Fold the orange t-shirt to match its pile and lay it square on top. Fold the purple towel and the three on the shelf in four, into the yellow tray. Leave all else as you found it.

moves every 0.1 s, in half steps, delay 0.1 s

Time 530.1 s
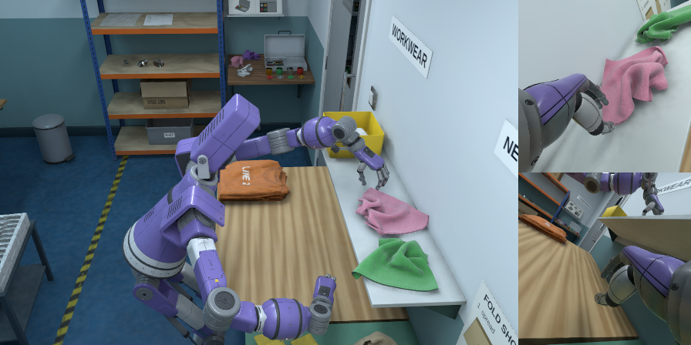C534 R556800515517582555524443578034t515523624i521571625m504571625r487571622e475756460 L601731577513599498417512555036t515479624i521428625m504427625r488427621e522720632

hold
L500500500
L500502498
L500506498
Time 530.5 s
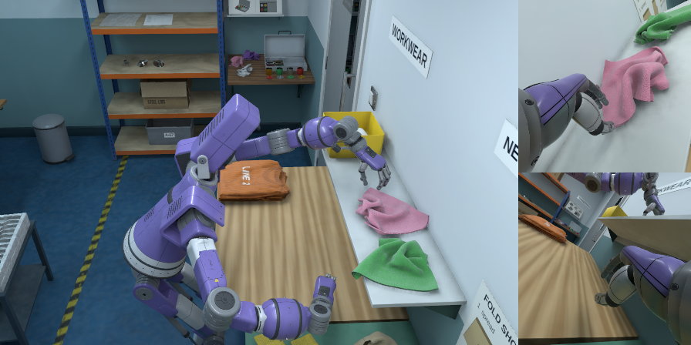C534 R556800515517582555524443578034t515523624i521571625m504571625r487571622e475756460 L602731577513599497418512556036t515479624i521428625m504427625r488427621e522720631

L500510500
L500516502
L500520500
L500522500
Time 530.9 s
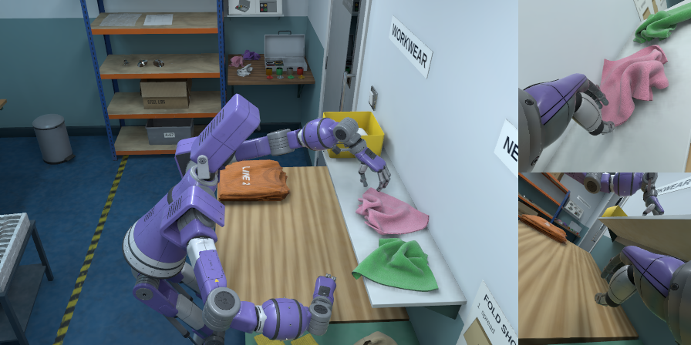C534 R556800515517582555524443578034t515523624i521571625m504571625r487571622e475756460 L602733577513599497418512556036t515479624i521428625m504427625r488427621e523721632

L500520500
L500518502
L500514500
hold
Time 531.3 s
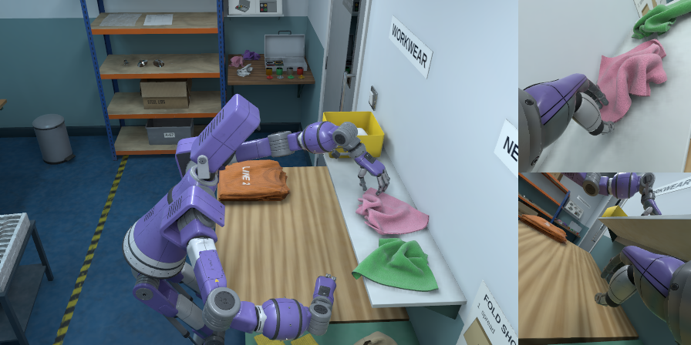C534 R556800515517582555524443578034t515523624i521571625m504571625r487571622e475756460 L602737577513599497418512556036t515479624i521428625m504427625r488427621e523724634

hold
L500504498
L500506500t501500501
hold
Lt502501501
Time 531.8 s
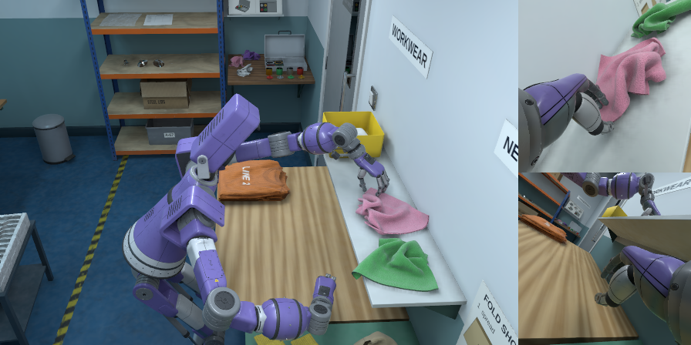C534 R556799515517582555524443578034t515523624i521571625m504571625r487571622e475756460 L601738577513599497418512556035t514478624i521428625m504427625r488427621e523725634

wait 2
Lt501495500i500505500m500505500r500505500
L502508498
Lt501495500i500505500m500505500r500505500
Lt501495500i500505500m500506500r500505500
